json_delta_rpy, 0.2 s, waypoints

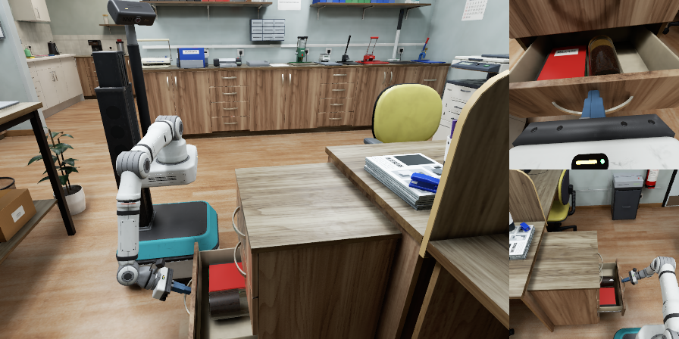R 137 -568 102, 85 1 -53, 1 -100 -1, 0. Camera 271 -1392 955, 13 90 -41, 99 -15 -1

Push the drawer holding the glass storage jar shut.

{"arm": {"position": {"x": 53.9, "y": 0.1, "z": -0.2}, "rotation": {"roll": -0.2, "pitch": -0.2, "yaw": 0.2}}}
